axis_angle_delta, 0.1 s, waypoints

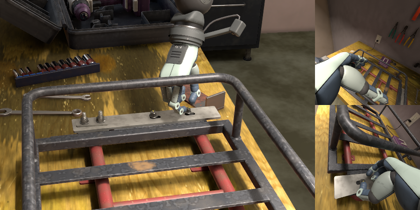R 526 -137 984, -15 15 -98, 92 38 -8, 10, tips 14 24 91, 15 55 92, 6 37 62, -8 33 56. L 517 160 1352, 33 -78 -53, -86 -48 17, 81, tips 13 10 103, 18 -89 104, 3 -89 105, -11 -90 102. Camera 1046 505 1470, -50 -71 -50, -83 56 2

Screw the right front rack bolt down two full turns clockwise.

right position: 0.0 -0.1 -0.2; rotation: -0.01 0.01 1.00 8.9; gripper: 1.0; thumb: 0.0 0.0 0.0; index: 0.1 0.1 0.0; middle: 0.0 0.0 -0.1; ring: 0.0 0.0 -0.1
left position: 0.0 0.0 0.0; rotation: 0.38 -0.75 -0.54 0.1
